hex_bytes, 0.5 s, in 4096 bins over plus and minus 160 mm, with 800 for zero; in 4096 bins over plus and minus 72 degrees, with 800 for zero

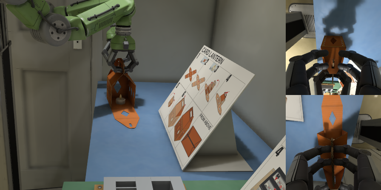R -65 304 1172, 0 100 0, -97 0 -22, 0, tips 18 -9 128, 18 7 126, -18 7 127, -18 -9 128. L -86 288 1264, 8 95 -30, 97 -1 24, 22, tips 18 19 131, 18 -19 131, -18 -19 131, -18 19 131. Base. Camera 436, 2 31 95, 100 -6 0

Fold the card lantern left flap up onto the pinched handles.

7FA7FD7FA800800800FB68007CD81480085F83A80086382180077A84E7F87F780B800800800C938008247FE8007D97FF8007C57FD8008397FC800800800
